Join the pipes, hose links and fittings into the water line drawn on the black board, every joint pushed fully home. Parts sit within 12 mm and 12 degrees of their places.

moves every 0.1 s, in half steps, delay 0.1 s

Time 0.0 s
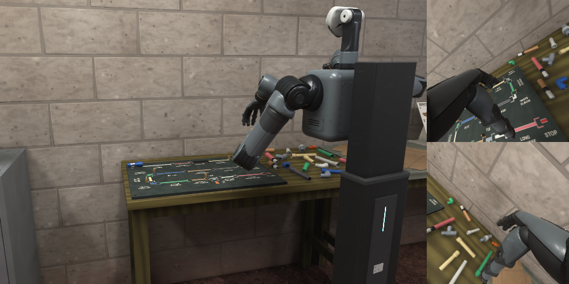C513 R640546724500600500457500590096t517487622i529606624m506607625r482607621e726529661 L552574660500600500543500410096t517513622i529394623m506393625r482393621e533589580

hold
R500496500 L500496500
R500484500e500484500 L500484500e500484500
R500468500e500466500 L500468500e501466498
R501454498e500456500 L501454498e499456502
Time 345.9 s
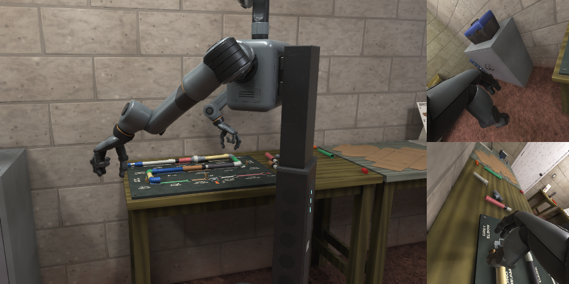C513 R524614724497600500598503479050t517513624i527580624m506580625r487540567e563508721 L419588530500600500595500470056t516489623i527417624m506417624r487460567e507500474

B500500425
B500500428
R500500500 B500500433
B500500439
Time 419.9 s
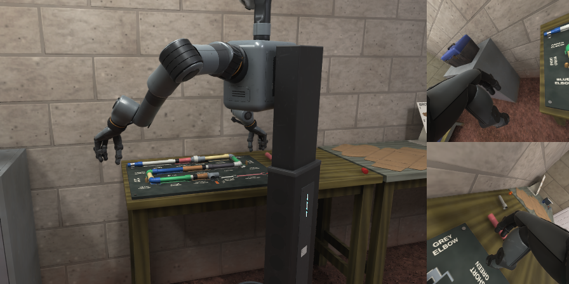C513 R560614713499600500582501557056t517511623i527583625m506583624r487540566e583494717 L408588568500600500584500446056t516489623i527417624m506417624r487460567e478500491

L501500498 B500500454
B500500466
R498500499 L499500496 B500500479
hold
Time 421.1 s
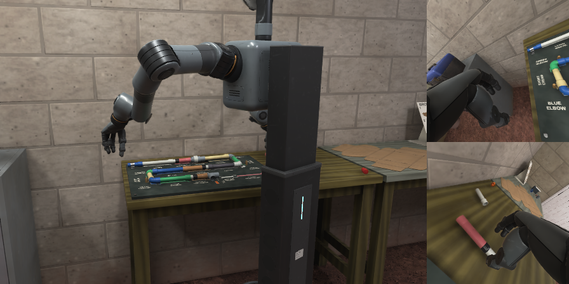C513 R579614711499600500590501543056t517511623i527583625m506583624r487540566e603494711 L406588591500600500574500433056t516489623i527417624m506417624r487460567e464500504

R561500573500532500500
R566500578501534498500
R564500582501536498500
R563500580498536499500
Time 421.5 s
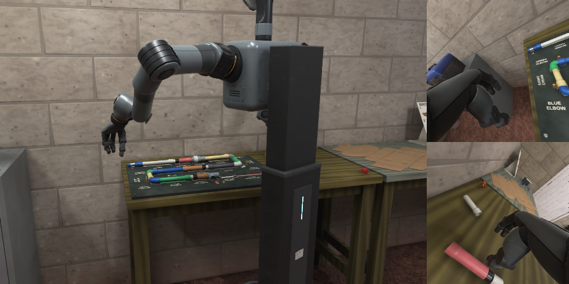C513 R591614726499600500598501521056t517511623i527583625m506583624r487540566e612494708 L406588591500600500574500433056t516489623i527417624m506417624r487460567e464500504

R560500576500534500500
R556500569501532498500
R543506551501524498500
R527512533500514500500
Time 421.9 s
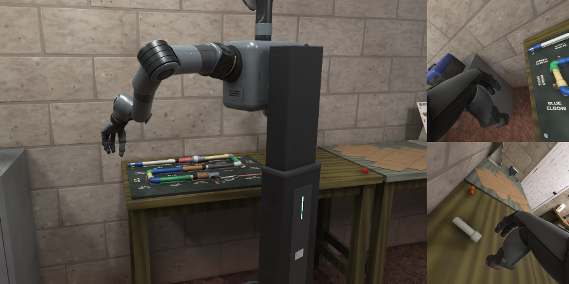C513 R604614743500600500600500495056t517511623i527583625m506583624r487540566e614496707 L406588591500600500574500433056t516489623i527417624m506417624r487460567e464500504

R513510517500506500500
R506506508
R503502503502502501500
hold
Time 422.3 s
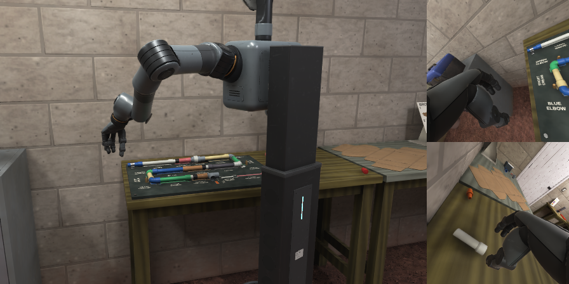C513 R608617748500600499599500488056t517511623i527583625m506583624r487540566e613499708 L406588592500600500574500433056t516489623i527417624m506417624r487460567e464500504

hold
hold
R495516513t500506500i500496499m500495500
R492532523500502500500
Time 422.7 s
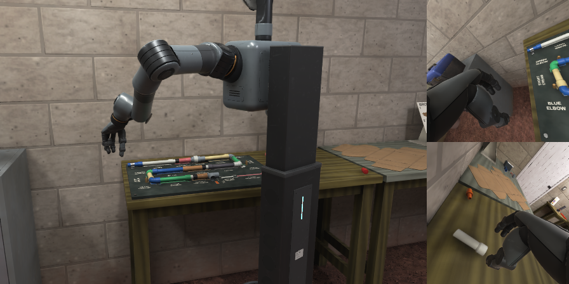C513 R609617748500600500599500487056t517511623i527583625m506583624r487540566e613499708 L406588591500600500574500433056t516489623i527417624m506417624r487460567e464500504

R493540521t500505500i500495500m500495500
R495540513502502501500t500504500i500495500m500495500
R498536506t500504500i500495500m500495500
R500526500i500495500m500495500
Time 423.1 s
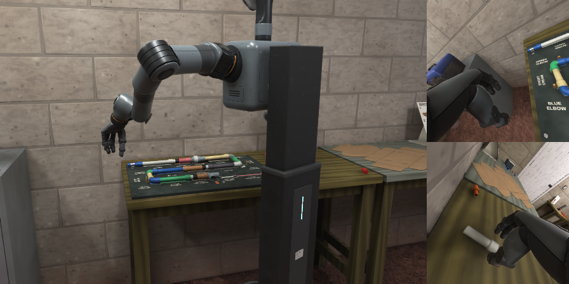C513 R607625752500600500599500485044t517517623i526577624m506577624r487540566e608507709 L406588592500600500574500433056t516489623i527417624m506417624r487460567e464500504

R500516500t500503500i500496500m500495500
R502508501t500503500i500496500m500495500
Rt500504500i500496500m500495500
Rt500504500i500496500m500495500
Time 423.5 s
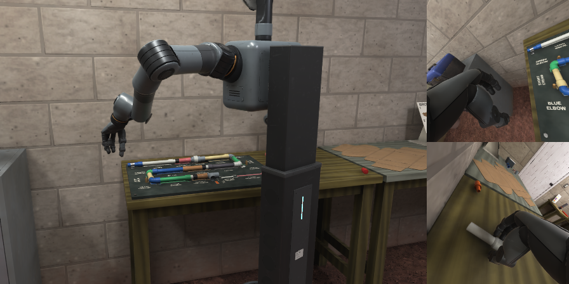C513 R607629753500600501599501485034t517520623i526571624m506570624r487540566e606511710 L406588591500600500574500433056t516489623i527417624m506417624r487460567e464500504

Rt500504500i500496500m500495500
Rt500504500i500496500m500495500
Rt500504500i500496500m500495500
Rt500499500i500496500m500500499
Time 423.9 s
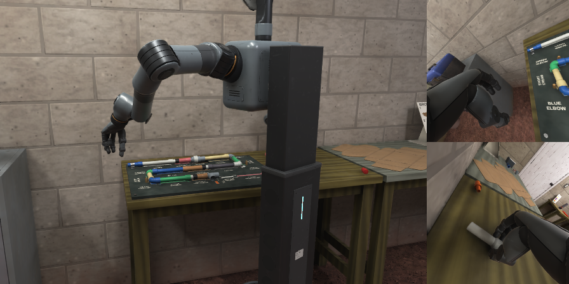C513 R607629753499600501599501485024t517525623i525566624m506564625r487540566e606510710 L406588591500600500574500433056t516489623i527417624m506417624r487460567e464500504

Ri500496500m500501499
Ri500496500m500501500
Rt500508499i500499500m500497500
Rt501518496i500495498m500492498r500500498
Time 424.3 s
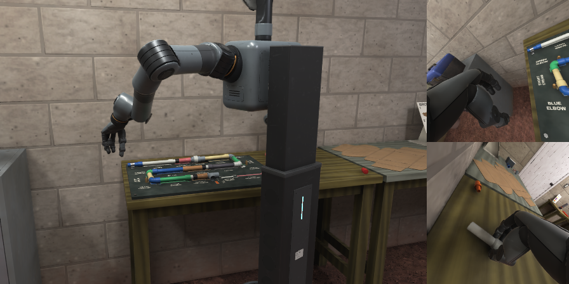C513 R607629753499600501599501485024t517523624i525562625m506565624r487540566e606510710 L406588591500600500574500433056t516489623i527417624m506417624r487460567e464500504

Rr500500497
Rt502517495i499492497m500492496r500500497
R498496499t502521493i499489496m500490495r500500497
R495476496500498500500r500500497
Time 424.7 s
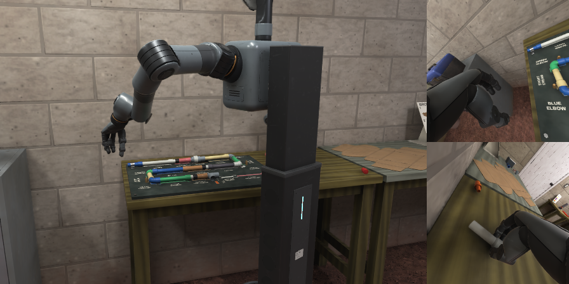C513 R607629753499600501599501485019t517528623i525563624m506563624r487540564e606510710 L406588591500600500574500433056t516489623i527417624m506417624r487460567e464500504

R490452492500494500500t502520494m500490496r500500497
R473440480500486500500t502522493r500500497e515440499
R452438468498476499500
R437454461498470499500t502525491i499488496m500488495r500501498
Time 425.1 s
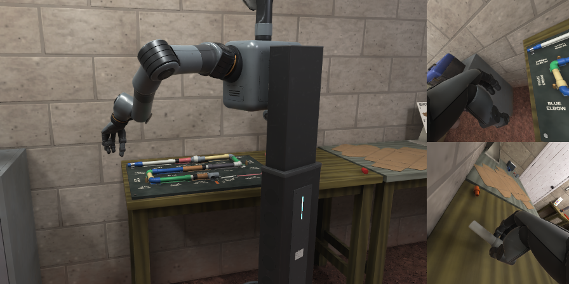C513 R604620750499600501600501491018t517528623i525562624m506563624r487540560e609502709 L406588592500600500574500433056t516489623i527417624m506417624r487460567e464500504

R433472455500466500500t503528490i499486495m500487494r500501498
R431488454500464500500t503529489i499485495m500486494
R431496454498466499500r500501499
R431500454498466499500
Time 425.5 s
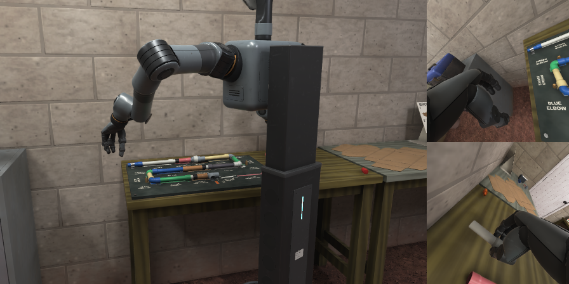C513 R590613741499600501599501516018t517528623i525562624m506563624r487541557e609495709 L406588591500600500574500433056t516489623i527417624m506417624r487460567e464500504

R431500454500464500500
R431500454500466500500t502522493i499489496m500489496r500501499
R430500452500466500500t502519494i499490496m500490496
R431500454500466500500e449500512
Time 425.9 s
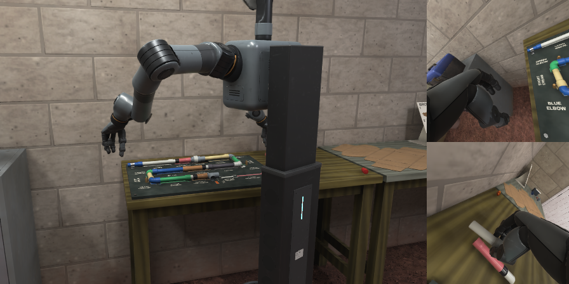C513 R574613730500600500591500542018t517528623i525562624m506563624r487542557e602495711 L406588591500600500574500433056t516489623i527417624m506417624r487460567e464500504

R429502454500464500500e447502511
R431506454500464500500
R433514455498466499500
R439532457498468499500
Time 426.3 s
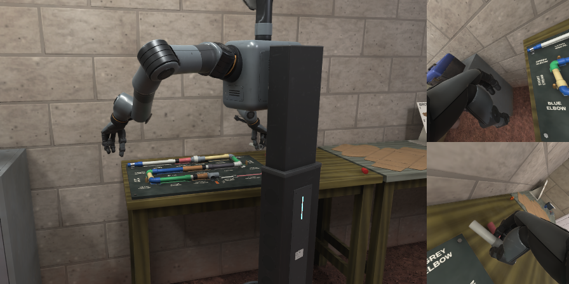C513 R559613720500600500576500565018t517528623i525563624m506563624r486543556e591496713 L406588591500600500574500433056t516489623i527417624m506417624r487460567e464500504

R449546465500474500500
R468546478500484500500t502521493m500489495
R484540490500492500500t502520494i499490497m500490496
R495528496
